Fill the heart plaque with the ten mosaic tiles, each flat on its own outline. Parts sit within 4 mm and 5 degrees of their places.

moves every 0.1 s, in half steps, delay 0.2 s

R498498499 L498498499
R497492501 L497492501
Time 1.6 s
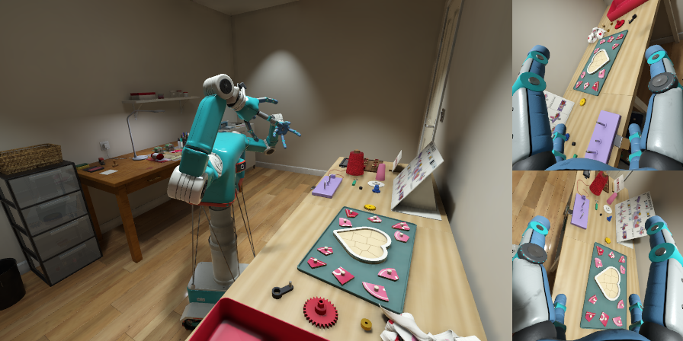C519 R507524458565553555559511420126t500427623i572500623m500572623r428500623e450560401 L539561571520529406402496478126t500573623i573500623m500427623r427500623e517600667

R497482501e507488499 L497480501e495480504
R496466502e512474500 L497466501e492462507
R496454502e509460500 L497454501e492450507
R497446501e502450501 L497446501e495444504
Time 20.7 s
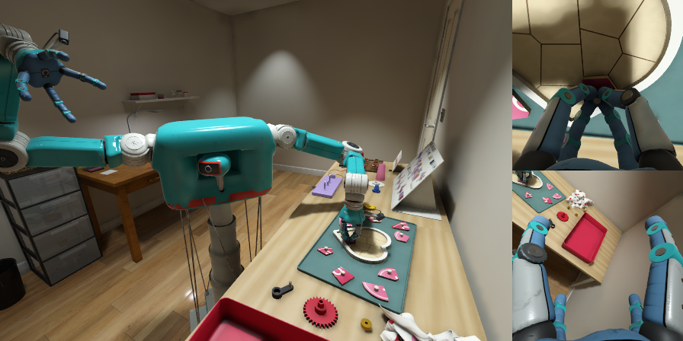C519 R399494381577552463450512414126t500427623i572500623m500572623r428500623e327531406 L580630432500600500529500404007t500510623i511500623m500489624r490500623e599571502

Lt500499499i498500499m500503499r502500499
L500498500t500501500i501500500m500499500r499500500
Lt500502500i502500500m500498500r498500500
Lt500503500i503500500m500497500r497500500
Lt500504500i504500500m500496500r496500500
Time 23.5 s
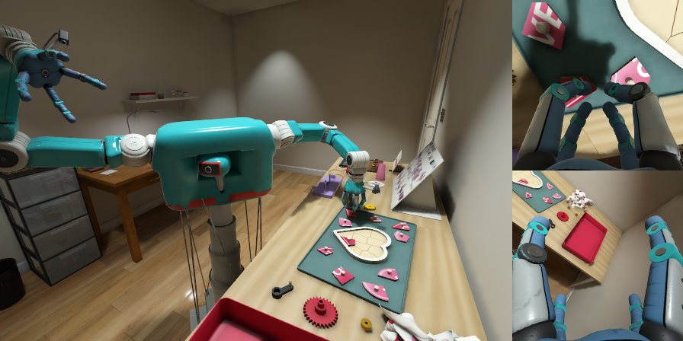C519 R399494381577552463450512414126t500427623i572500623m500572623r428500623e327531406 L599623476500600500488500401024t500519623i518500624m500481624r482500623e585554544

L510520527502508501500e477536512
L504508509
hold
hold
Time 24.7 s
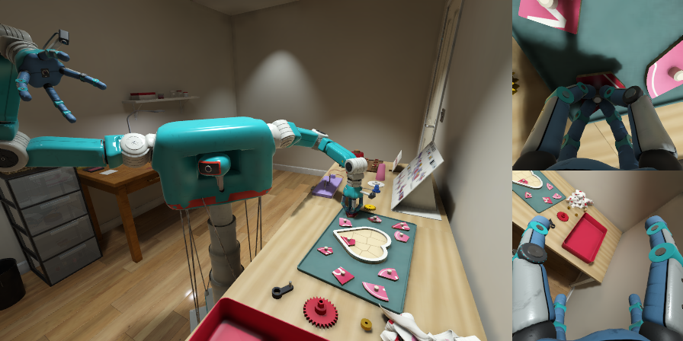C519 R399494381577552463451512414126t500427623i572500623m500572623r428500623e327531406 L602633485501600500480500402010t500512623i512500623m500488624r488500623e576564551

Lt500495497i492500495m500509494r509500495
Lt500495496i491500494m500510494r509500494
Li492500495
Li492500496
L500492500m500509496
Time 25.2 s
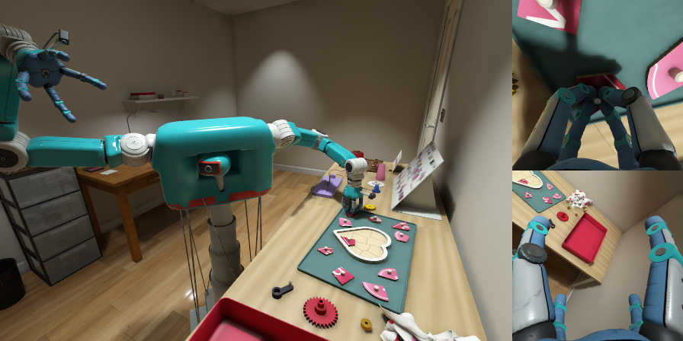C519 R399494381577552463450512414126t500427623i572500623m500572623r428500623e327531406 L602633485501600500480500402008t500510623i510500623m500489623r489500623e576565551

L500482500
L493462484500514500500
L479440456500536500500
L466442423499564502500
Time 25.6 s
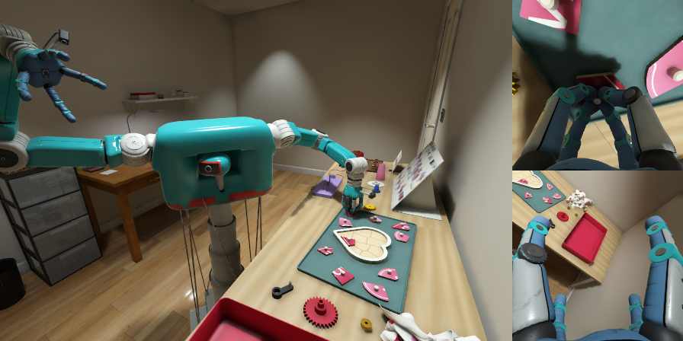C519 R399494381577552463450512414126t500427623i572500623m500572623r428500623e327531406 L602632485501600500480500402008t500510623i511500623m500489623r489500623e576564551

L452468394501588503500
L447492387500594500500
L451498396499586502500
L456498408499580502500
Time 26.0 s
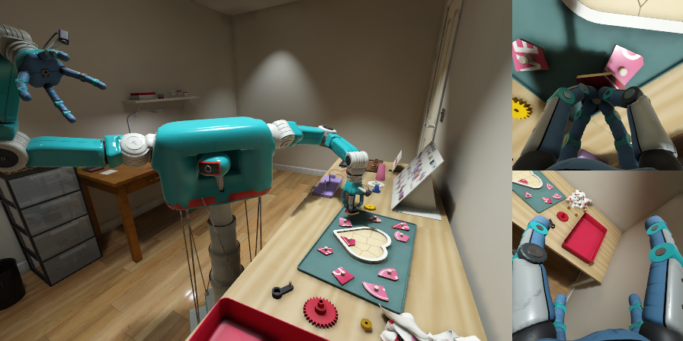C519 R399494381577552463450512414126t500427623i572500623m500572623r428500623e327531406 L595622470500600500440500420008t500510623i511500623m500489623r489500623e587558541

L461508415499572502500e538512409
L465520427499562502500e521544422
L477518452499540502500e510540450
L490506481
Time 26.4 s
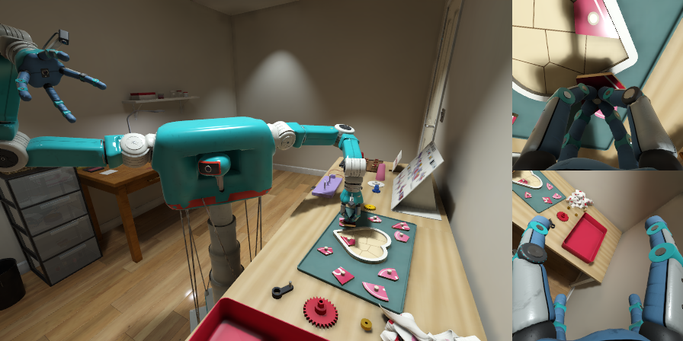C519 R399494381577552463450512414126t500427623i572500623m500572623r428500623e327531406 L585623450500600501406500467008t500510623i511500623m500489623r489500623e598556519

L497500498498502499500
hold
hold
L500504500499496502500
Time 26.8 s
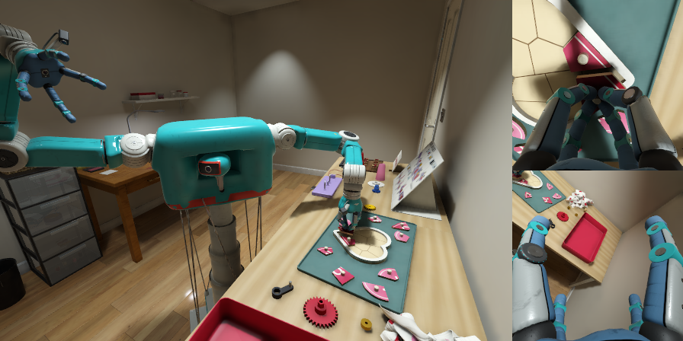C519 R399494381577552463450512414126t500427623i572500623m500572623r428500623e327531406 L582626444500600500401500485008t500510623i511500623m500489623r489500623e600561513

L499512502500494500500
L501514503
L502510501
L500508500
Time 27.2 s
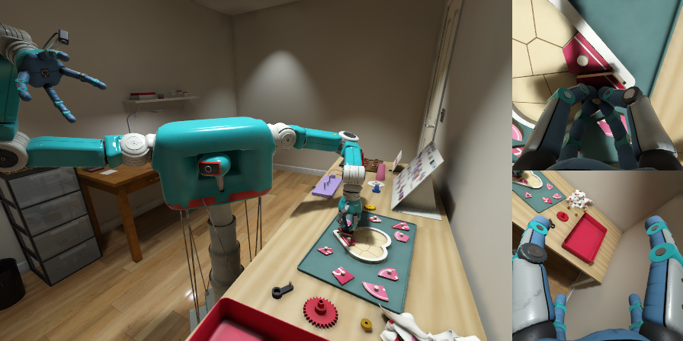C519 R399494381577552463450512414126t500427623i572500623m500572623r428500623e327531406 L582627444500600500402500482008t500510623i511500623m500489623r489500623e599562513

L497506501
L499504502
L500504500
hold
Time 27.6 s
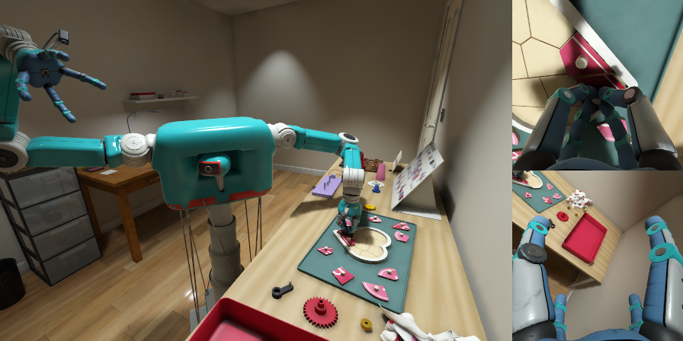C519 R399494381577552463450512414126t500427623i572500623m500572623r428500623e327531406 L582630444500600500402500482008t500510623i511500623m500489623r489500623e599563513

hold
hold
L498498503
L495500504
L496502502t500496498m500510494
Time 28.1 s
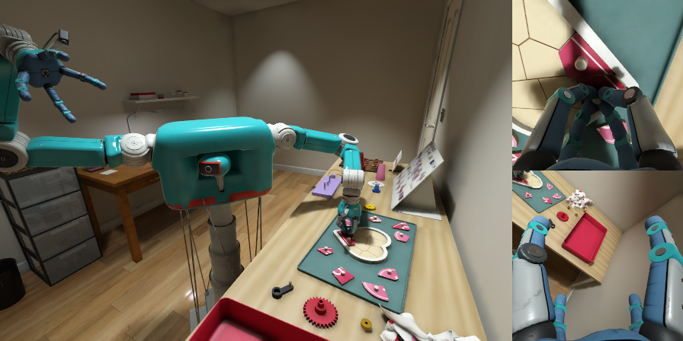C519 R399494381577552463450512414126t500427623i572500623m500572623r428500623e327531406 L582630444500600500402500482008t500510623i511500623m500489623r489500623e599564513

L497502501t500497498i494500497m500507496r506500497
Lt500499499i498500499m500502499r502500499
Lt500501500i501500500m500499500r499500500
Lt500502500i502500500m500498500r498500500
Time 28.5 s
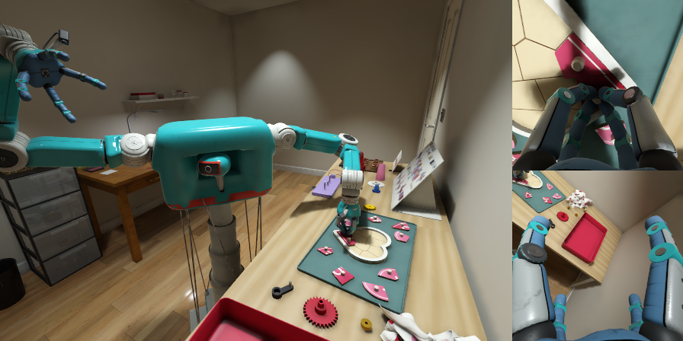C519 R399494381577552463450512414126t500427623i572500623m500572623r428500623e327531406 L582631444500600500402500482008t500511623i511500623m500489623r489500623e599564513

Lt500503500i503500500m500497500r497500500
Lt500504500i504500500m500496500r496500500
Lt500503500m500496500
Lr497500500
Lt500501500i502500500
hold
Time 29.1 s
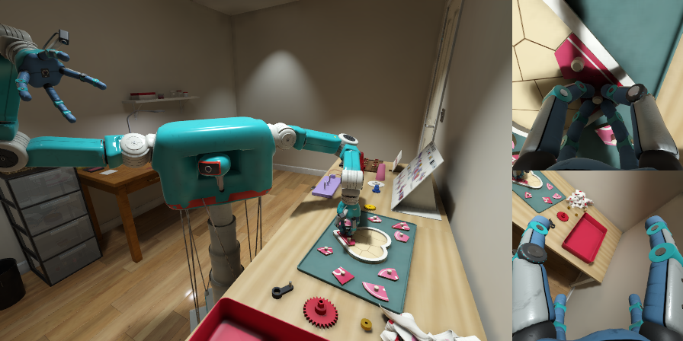C519 R399494381577552463450512414126t500427623i572500623m500572623r428500623e327531406 L581631444500600500402500482017t500516623i515500623m500485623r485500623e599564513

L500494500
L500484500
L495472497500502500500t500503500i502500500m500498500r498500500
L473460478500516500500
L445456455499534502500
